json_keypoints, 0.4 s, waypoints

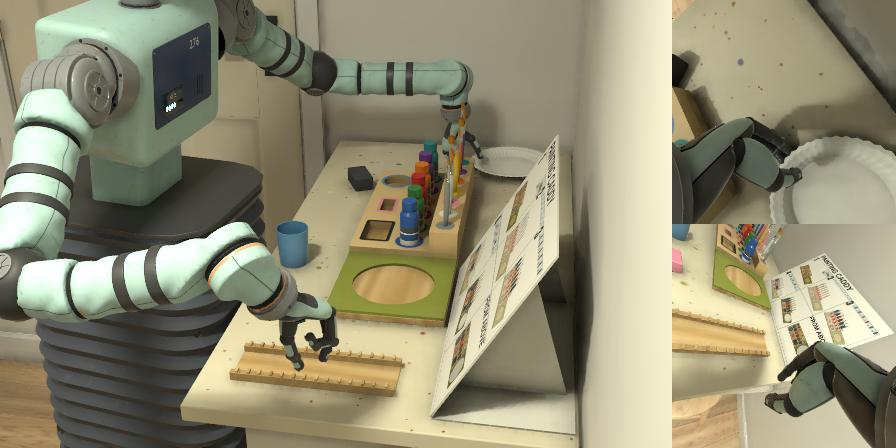R 453 -360 121, 0 0 -100, 63 77 0, 12, tips 13 22 104, 13 56 106, 5 36 62. L 451 597 22, 65 28 -71, 65 28 71, 16, tips 13 -24 104, 18 -54 105, 3 -52 105. Base. Camera 843 -1239 780, -33 84 -44, 94 35 -3
{"right": {"points": [452.4, -359.9, 241.3, 442.9, -372.2, 121.3, 462.9, -347.8, 121.4], "thumb": [12.8, 22.3, 104.5], "index": [12.6, 56.5, 105.7], "middle": [5.3, 36.4, 62.4]}, "left": {"points": [372.3, 564.1, 106.7, 462.2, 602.1, 34.7, 438.8, 592.1, 9.2], "thumb": [12.9, -24.4, 104.2], "index": [17.7, -53.9, 105.5], "middle": [3.4, -52.3, 104.6]}, "base": [0.0, 0.0, 0.000]}

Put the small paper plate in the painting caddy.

{"right": {"points": [452.4, -359.7, 241.5, 442.9, -371.8, 121.5, 462.8, -347.5, 121.6], "thumb": [12.9, 22.4, 104.5], "index": [12.4, 56.4, 105.6], "middle": [5.3, 36.5, 62.6]}, "left": {"points": [373.2, 564.5, 105.6, 460.2, 601.5, 30.5, 442.3, 593.9, 11.1], "thumb": [12.9, -28.4, 105.1], "index": [17.7, -47.9, 105.5], "middle": [3.4, -48.2, 105.7]}, "base": [0.0, -0.1, 0.000]}
